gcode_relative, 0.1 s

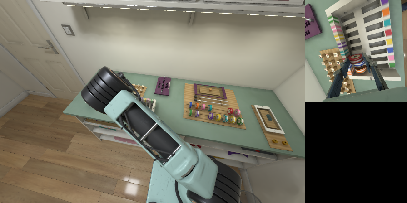R 500 421 889, 31 0 -95, -95 -1 -31, 51. Base. Camera -6 151 1563, 62 13 -78, 20 -98 0

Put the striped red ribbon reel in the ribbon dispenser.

G91 G1 X0.1 Y0.0 Z-4.4 A0.0 B0.0 C0.0 S41.8
